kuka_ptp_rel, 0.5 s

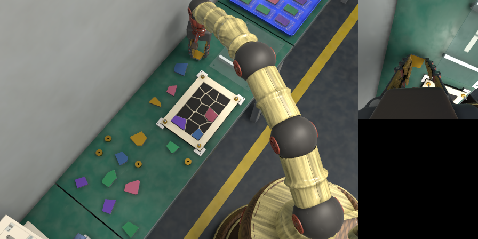R joints 44 57 17 51 0 55 35, 590 -544 41, 0 1 -100, -98 -19 0, 40. Torso joints 252. Base. Camera 261 308 1520, 18 -34 -92, -92 -40 -3

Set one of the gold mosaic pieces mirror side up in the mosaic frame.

PTP_REL {A1 -0.49, A2 -10.70, A3 5.07, A4 10.99, A5 0.11, A6 -5.31, A7 -48.39}
GRIP(36.0)
